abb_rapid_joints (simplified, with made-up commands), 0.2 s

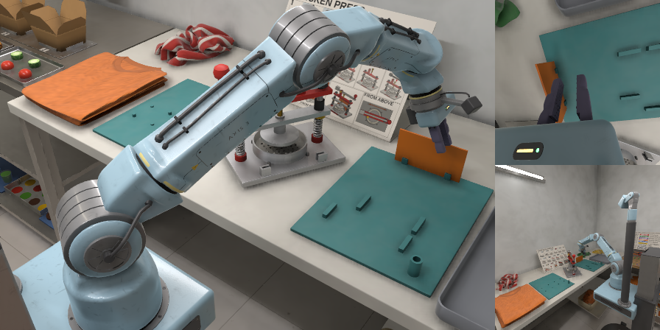R joints 28 53 21 67 -70 75 -105, 676 -285 979, 1 -45 -89, -100 -3 0, 22. Torso joints 534. Base. Camera -245 -541 1580, 62 52 -59, 63 -78 -2
MoveAbsJ [28.1,52.8,21.0,66.7,-69.6,74.5,-105.3], v10, fine, tool0;
g_MoveTo 22.2;
Set_torso [533.8];
Set_base [0.0,0.0,0.0];

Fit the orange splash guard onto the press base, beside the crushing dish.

MoveAbsJ [26.8,55.0,20.4,62.3,-69.6,76.4,-107.3], v100, fine, tool0;
Set_base [0.0,-0.1,0.0];
